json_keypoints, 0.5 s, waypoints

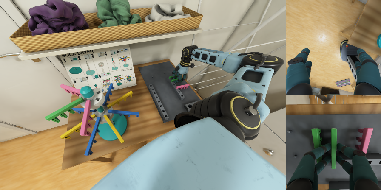R 364 -577 49, 2 7 -100, -94 34 0, 9, tips 18 -12 132, 19 14 132, -19 14 131, -19 -13 131. L 353 378 237, 0 0 -100, 0 -100 0, 112, tips 19 66 131, 19 -66 131, -19 -66 131, -19 66 131. Base. Head -38 54. Camera 109 -45 572, 46 -36 -81, -62 -79 0
{"right": {"points": [361.1, -584.6, 168.4, 377.5, -581.6, 48.7, 349.9, -571.5, 48.8], "thumb": [18.4, -11.7, 131.9], "index": [18.6, 13.9, 131.5], "middle": [-18.6, 13.5, 131.4], "ring": [-18.6, -13.3, 131.4]}, "left": {"points": [353.6, 377.7, 356.7, 353.4, 311.8, 236.8, 353.3, 443.5, 236.7], "thumb": [18.6, 66.1, 131.0], "index": [18.6, -66.1, 131.0], "middle": [-18.6, -66.1, 131.0], "ring": [-18.6, 66.1, 131.0]}, "base": [0.0, 0.0, 0.000], "head": [-0.663, 0.943]}

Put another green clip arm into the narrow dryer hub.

{"right": {"points": [361.9, -577.9, 202.0, 373.2, -573.8, 82.1, 354.4, -567.0, 82.3], "thumb": [18.4, 3.3, 124.5], "index": [18.6, -6.6, 121.6], "middle": [-18.6, -6.1, 121.7], "ring": [-18.6, 6.4, 121.8]}, "left": {"points": [353.7, 378.5, 356.5, 353.5, 312.4, 236.6, 353.4, 444.1, 236.4]}, "base": [-0.2, 0.4, 0.000]}
